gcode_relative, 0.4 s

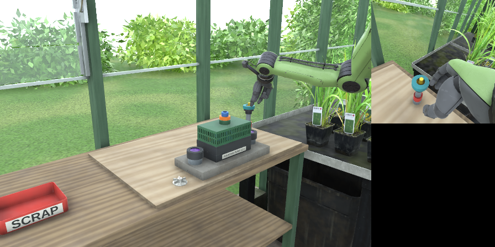R 491 -526 166, 33 -7 -94, -15 -99 2, 45, tips 15 17 124, 23 77 125, 6 77 125, -10 40 66. Base. Camera 219 758 486, 40 -86 -31, -91 -42 -2

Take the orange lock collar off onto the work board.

G91 G1 X9.4 Y65.4 Z12.8 A0.6 B4.3 C14.5 S45.4
